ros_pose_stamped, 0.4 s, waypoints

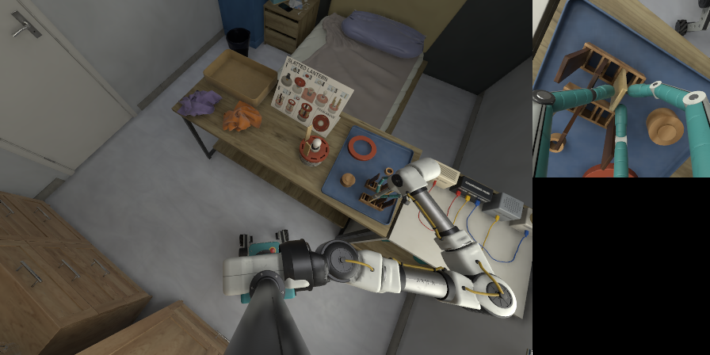R 288 -578 908, 0 -1 -100, 57 82 -1, 18, tips 0 -16 199, 14 8 199, -14 8 200. Base. Camera 73 -17 1830, 36 -3 -93, -10 -100 -1
pose: {position: {x: 0.2881, y: -0.5778, z: 0.9081}, orientation: {x: -0.299, y: -0.954, z: 0.003, w: 0.000}}
gripper: {position: 0.0184}
thumb: {thumb_x: 0.0000, thumb_y: -0.0156, thumb_z: 0.1994}
index: {index_x: 0.0136, index_y: 0.0077, index_z: 0.1993}
middle: {middle_x: -0.0136, middle_y: 0.0077, middle_z: 0.1996}
base: {forward: 0.0000, left: 0.0000, turn_left: 0.000}

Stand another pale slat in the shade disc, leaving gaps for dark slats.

pose: {position: {x: 0.2881, y: -0.5780, z: 0.9065}, orientation: {x: -0.299, y: -0.954, z: 0.003, w: -0.001}}
gripper: {position: 0.0102}
thumb: {thumb_x: 0.0000, thumb_y: -0.0110, thumb_z: 0.1994}
index: {index_x: 0.0098, index_y: 0.0058, index_z: 0.1994}
middle: {middle_x: -0.0086, middle_y: 0.0047, middle_z: 0.1996}
base: {forward: 0.0000, left: 0.0001, turn_left: 0.000}
